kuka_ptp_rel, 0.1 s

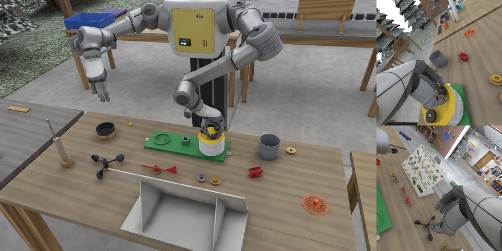R joints 51 62 -37 123 65 -77 35, 625 -218 322, -1 0 -100, 86 50 0, 33, tips 15 26 134, 25 75 135, 7 75 135, -11 44 71. L joints 86 42 -104 113 94 -95 -161, 525 202 122, -1 0 -100, 38 -92 0, 21, tips 15 -31 134, 26 -68 135, 7 -68 135, -11 -46 60. Torso joints 792. Base. Camera 1404 446 847, -75 -30 -59, -33 94 -7

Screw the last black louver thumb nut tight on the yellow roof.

R: GRIP(32.7)
L: PTP_REL {A1 0.06, A2 -0.03, A3 -0.05, A4 -0.01, A5 0.04, A6 0.04, A7 0.01}
L: GRIP(22.4)
L: SET_index({index_x 0.5, index_y -1.3, index_z -0.5})
L: SET_middle({middle_x 0.0, middle_y -1.9, middle_z 0.1})
